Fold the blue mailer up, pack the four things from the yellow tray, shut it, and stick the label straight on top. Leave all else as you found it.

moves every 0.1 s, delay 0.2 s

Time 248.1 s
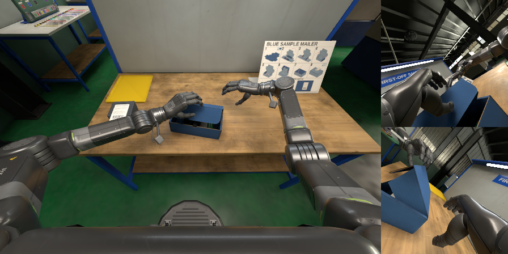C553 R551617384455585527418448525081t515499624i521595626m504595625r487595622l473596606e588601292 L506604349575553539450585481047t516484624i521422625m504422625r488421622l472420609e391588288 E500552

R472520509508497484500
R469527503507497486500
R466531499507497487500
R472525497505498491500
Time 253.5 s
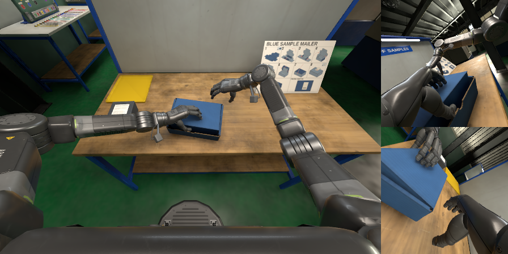C553 R541620385490594531403484517081t515498624i521595625m504595625r487595622l473596606e585597297 L505622346566574515435566462057t519491623i521419625m504419626r488418622l473417609e393574297 E500552

L499502499
Lt497509499
L498503498
Lt500510499
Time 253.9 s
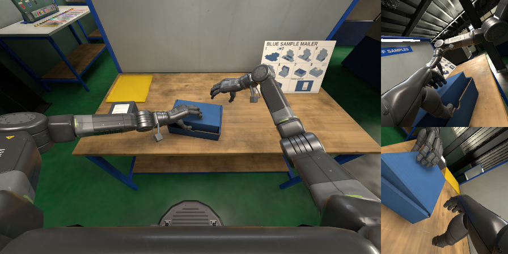C553 R541620385490594531403484517081t515498624i521595625m504595625r487595622l473596606e585597296 L505621346566574516435566462054t513488622i521419625m504419626r488418622l473417609e394574297 E500552

Lt502511500
hold
Lt504512500
hold
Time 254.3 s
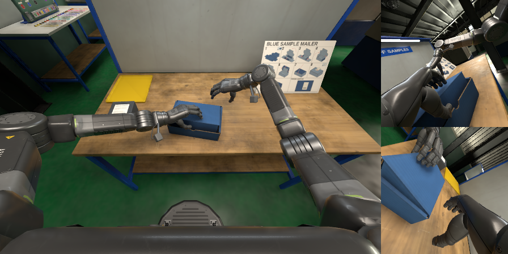C553 R541620385490594531403484517081t515498624i521595625m504595625r487595622l473596606e585597296 L505621346566574516435566462053t511487621i521419625m504419626r488418622l473417609e394574297 E500552

Lt505512500
Lt505512500
hold
Lt505511500
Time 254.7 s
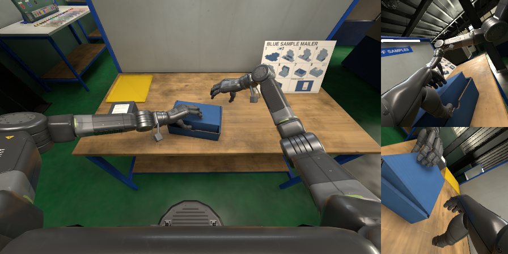C553 R541620385490594531403484517081t515498624i521595625m504595625r487595622l473596606e585597296 L505621346566574516435566463053t512487621i521419625m504419626r488418622l473417609e394574297 E500552

hold
hold
hold
hold
